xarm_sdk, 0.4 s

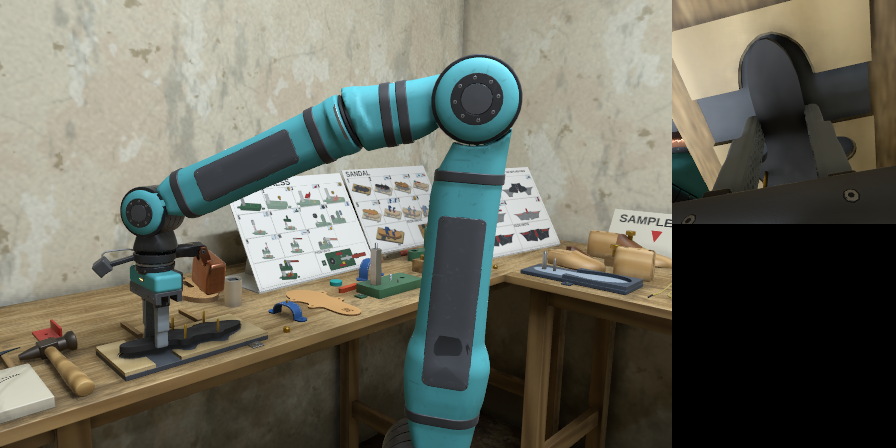R 509 129 34, 1 4 -100, 94 -35 0, 34. Camera -189 782 386, 46 -87 -17, -89 -46 0
arm.set_servo_cartesian([508.5, 128.5, 34.2, 179.9, -2.2, 69.4])
arm.set_gripper_position(260)

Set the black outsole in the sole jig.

arm.set_servo_cartesian([509.8, 129.5, 23.7, 180.4, 1.1, 69.4])
arm.set_gripper_position(181)
